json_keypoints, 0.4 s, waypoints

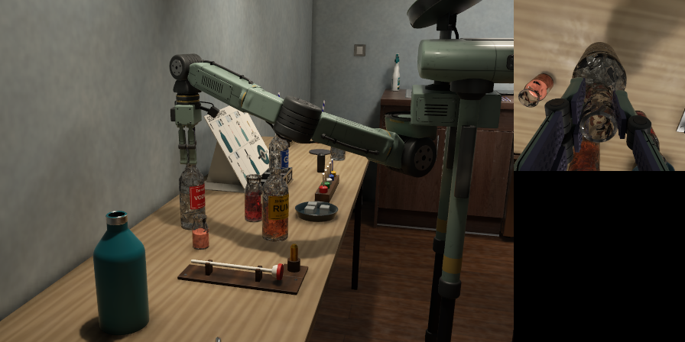R 811 105 213, -1 0 -100, 10 -99 -1, 26. Base. Camera 257 1450 558, 25 -93 -26, -97 -26 0
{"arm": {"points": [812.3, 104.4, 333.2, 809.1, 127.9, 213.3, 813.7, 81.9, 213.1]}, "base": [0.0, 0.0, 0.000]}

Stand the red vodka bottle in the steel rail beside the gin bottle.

{"arm": {"points": [801.8, 77.4, 401.2, 800.4, 87.6, 281.2, 802.9, 67.5, 281.2]}, "base": [0.1, -0.1, 0.000]}
